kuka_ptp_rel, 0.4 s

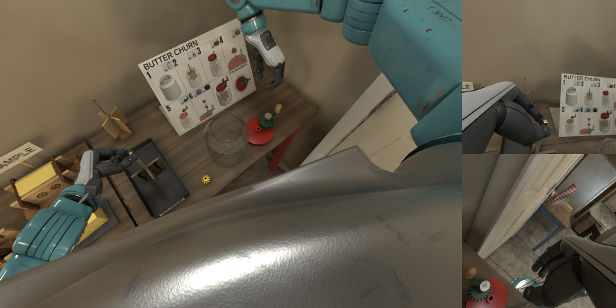R joints 84 27 -99 59 99 -112 -166, 457 -279 293, 0 0 -100, -94 -33 0, 28, tips 15 25 125, 21 68 126, 4 69 125. L joints -13 42 -28 139 -6 -51 102, 357 140 286, 35 -68 -64, -89 -46 0, 0, tips 15 -38 124, 16 -53 126, 6 -45 62. Torso joints 481. Base. Camera 80 -21 735, 39 -15 -91, -36 -93 0

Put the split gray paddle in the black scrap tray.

R: PTP_REL {A1 -0.12, A2 -0.10, A3 -0.04, A4 -0.17, A5 -0.05, A6 0.09, A7 -0.08}
R: GRIP(28.6)
L: PTP_REL {A1 -9.65, A2 -3.74, A3 0.47, A4 -2.98, A5 -11.90, A6 6.16, A7 4.37}
L: GRIP(0.3)
SET_torso({t1 1.0})
